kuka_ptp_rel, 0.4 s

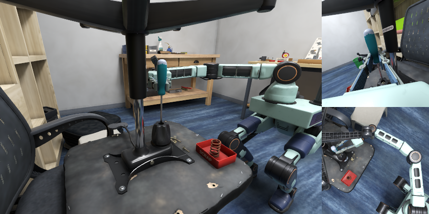R joints 61 91 90 66 -1 60 88, 706 -48 785, 42 91 0, 91 -42 1, 21. Torso joints 26. Base. Camera 942 390 886, -45 -83 -33, -88 47 0

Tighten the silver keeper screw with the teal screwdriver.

PTP_REL {A1 -2.05, A2 -0.10, A3 -0.10, A4 -3.94, A5 0.12, A6 3.90, A7 -0.01}
GRIP(0.0)
